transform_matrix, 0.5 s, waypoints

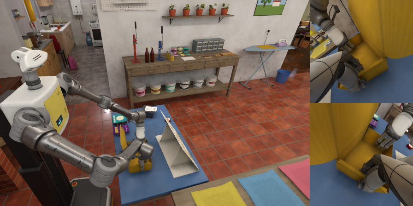R 578 -116 805, -6 -29 -96, -7 96 -28, 6, tips 17 39 134, 25 62 135, 6 61 133, -11 64 130. L 566 102 819, -7 9 -99, -5 99 9, 22, tips 16 -34 133, 25 -72 135, 6 -73 135, -11 -73 131. Base. Camera 570 -868 1821, 11 83 -54, 99 -13 0
right matrix: -0.996 -0.074 -0.057 0.578 -0.055 0.956 -0.288 -0.116 0.076 -0.284 -0.956 0.805; gripper: 0.006; thumb: 0.017 0.039 0.134; index: 0.025 0.062 0.135; middle: 0.006 0.061 0.133; ring: -0.011 0.064 0.130
left matrix: -0.996 -0.052 -0.073 0.566 -0.058 0.995 0.086 0.102 0.068 0.090 -0.994 0.819; gripper: 0.022; thumb: 0.016 -0.034 0.133; index: 0.025 -0.072 0.135; middle: 0.006 -0.073 0.135; ring: -0.011 -0.073 0.131
base: 0.000 0.000 0.000

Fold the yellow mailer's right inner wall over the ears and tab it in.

right matrix: -0.996 -0.075 -0.056 0.578 -0.055 0.955 -0.291 -0.116 0.076 -0.287 -0.955 0.803; gripper: 0.000; thumb: 0.011 0.053 0.129; index: 0.024 0.058 0.134; middle: 0.006 0.058 0.132; ring: -0.011 0.065 0.130
left matrix: -0.996 -0.053 -0.066 0.566 -0.054 0.998 0.022 0.105 0.065 0.026 -0.998 0.819; gripper: 0.000; thumb: 0.016 -0.050 0.129; index: 0.024 -0.062 0.133; middle: 0.006 -0.068 0.133
